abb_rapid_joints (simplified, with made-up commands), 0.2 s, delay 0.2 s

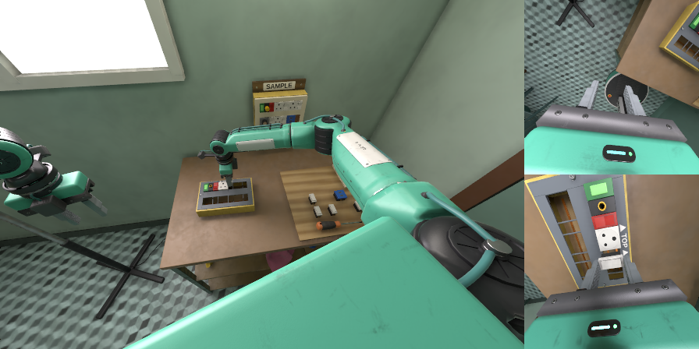R joints 77 24 -96 80 80 -77 -15, 647 -103 104, 0 0 -100, 96 -29 0, 43. L joints 88 59 -81 119 93 -97 60, 497 278 316, 0 1 -100, -1 -100 -1, 48. Torso joints 705. Base. Head -24 49. Camera 128 -31 713, 60 -27 -75, -41 -91 0
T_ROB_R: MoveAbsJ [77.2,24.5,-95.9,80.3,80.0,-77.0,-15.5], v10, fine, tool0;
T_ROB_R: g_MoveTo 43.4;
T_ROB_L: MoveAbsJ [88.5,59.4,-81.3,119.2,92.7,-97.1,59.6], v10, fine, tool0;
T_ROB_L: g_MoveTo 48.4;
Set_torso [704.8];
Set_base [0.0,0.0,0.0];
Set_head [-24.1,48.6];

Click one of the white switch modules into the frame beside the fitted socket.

T_ROB_R: MoveAbsJ [76.3,23.9,-96.0,79.1,79.5,-76.3,-15.4], v30, fine, tool0;
T_ROB_R: g_MoveTo 33.4;
Set_head [-24.0,48.7];
